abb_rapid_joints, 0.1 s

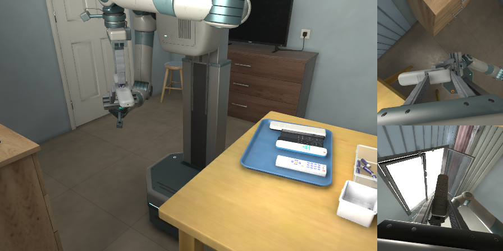R joints 1 5 -27 101 -33 37 49, 530 62 208, 45 65 61, -82 57 0, 45. L joints 94 28 -86 109 -79 89 47, 527 56 255, -8 -11 -99, -56 -81 14, 69. Torso joints 689. Camera 1159 794 526, -73 -52 -44, -58 81 0
T_ROB_R: MoveAbsJ [1.5,4.6,-26.6,100.8,-32.7,37.3,48.9], vmax, fine, tool0;
T_ROB_R: g_MoveTo 45.3;
T_ROB_L: MoveAbsJ [94.2,27.9,-86.1,109.2,-79.2,88.7,47.0], vmax, fine, tool0;
T_ROB_L: g_MoveTo 69.4;
Set_torso [688.6];

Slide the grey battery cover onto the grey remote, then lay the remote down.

T_ROB_R: MoveAbsJ [1.5,4.5,-26.5,100.7,-32.7,37.5,48.9], vmax, fine, tool0;
T_ROB_R: g_MoveTo 35.3;
T_ROB_L: MoveAbsJ [94.0,28.0,-86.2,109.3,-79.5,88.5,47.1], vmax, fine, tool0;
T_ROB_L: g_MoveTo 66.8;
